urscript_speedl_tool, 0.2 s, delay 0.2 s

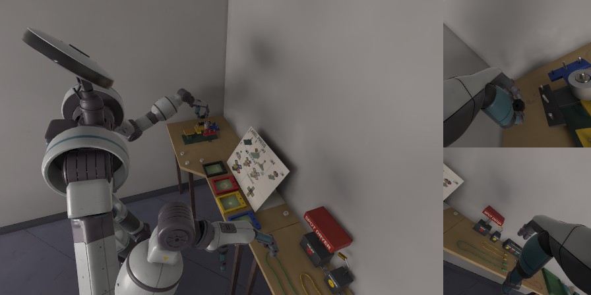R 91 633 307, 34 93 -15, 92 -30 24, 119, tips 21 -14 152, 30 130 154, 6 130 155. L -121 927 1571, 7 99 10, -83 12 -55, 30, tips 22 -31 153, 34 -81 155, 9 -81 154. Base. Camera 1019, 2 62 78, 100 -3 0

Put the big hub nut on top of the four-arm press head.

speedl(in_tool([0.000, 0.000, 0.000, 0.00, 0.00, 0.00]), a=5) # right
rq_move(0) # right
set_thumb([0.000, 0.000, 0.000]) # right
set_index([0.000, 0.000, 0.000]) # right
set_middle([0.000, 0.000, 0.000]) # right
speedl(in_tool([0.055, -0.042, -0.096, 0.31, -0.07, -0.62]), a=5) # left
rq_move(224) # left
set_thumb([0.000, 0.000, 0.000]) # left
set_index([0.000, 0.000, 0.000]) # left
set_middle([0.000, 0.000, 0.000]) # left
set_base([0.000, 0.000, 0.00])
